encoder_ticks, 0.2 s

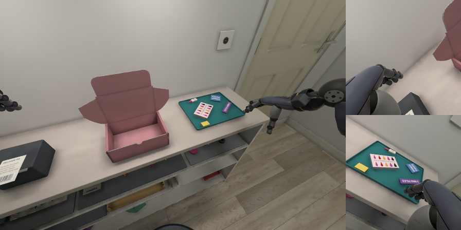R joints 15 65 10 115 79 -83 10, 472 -369 907, 0 16 -99, 96 27 4, 96, tips 15 -12 123, 21 106 124, 4 106 125, -13 107 122, -28 104 102. L joints 122 88 -75 129 92 -102 49, 365 368 1064, 0 0 -100, -98 -17 0, 96, tips 15 12 123, 21 -106 124, 4 -106 125, -13 -107 122, -28 -104 102. Torso joints 556. Base. Head -5 43. Camera 133 -6 1274, 73 -6 -68, -8 -100 0
2220,2782,2161,3360,2945,1105,2161,96,15,-12,123,21,106,124,4,106,125,-13,107,122,-28,104,102,3441,3051,1192,3520,3097,886,2605,96,15,12,123,21,-106,124,4,-106,125,-13,-107,122,-28,-104,102,556,0,0,2048,1997,2535

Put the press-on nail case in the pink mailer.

2328,2765,2048,3337,2965,1118,2144,96,15,-12,123,21,106,124,4,106,125,-13,107,122,-28,104,102,3440,3052,1192,3520,3096,887,2604,96,15,12,123,21,-106,124,4,-106,125,-13,-107,122,-28,-104,102,557,0,0,2048,1997,2535
